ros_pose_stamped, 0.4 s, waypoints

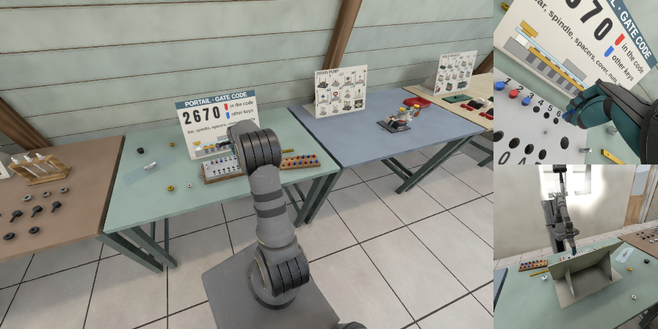R 596 -141 95, 0 0 -100, 92 -40 0, 4, tips 13 32 104, 21 47 105, 5 50 106. Base. Camera 9 120 688, 59 -33 -74, -49 -87 0
pose: {position: {x: 0.5961, y: -0.1411, z: 0.0951}, orientation: {x: 0.835, y: 0.550, z: 0.000, w: 0.002}}
gripper: {position: 0.0041}
thumb: {thumb_x: 0.0130, thumb_y: 0.0318, thumb_z: 0.1045}
index: {index_x: 0.0207, index_y: 0.0469, index_z: 0.1054}
middle: {middle_x: 0.0051, middle_y: 0.0500, middle_z: 0.1055}
base: {forward: 0.0000, left: 0.0000, turn_left: 0.000}

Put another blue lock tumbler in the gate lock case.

pose: {position: {x: 0.6034, y: -0.0946, z: 0.0774}, orientation: {x: 0.829, y: 0.559, z: 0.002, w: 0.001}}
gripper: {position: 0.0000}
thumb: {thumb_x: 0.0131, thumb_y: 0.0379, thumb_z: 0.1026}
index: {index_x: 0.0198, index_y: 0.0449, index_z: 0.1051}
middle: {middle_x: 0.0051, middle_y: 0.0467, middle_z: 0.1043}
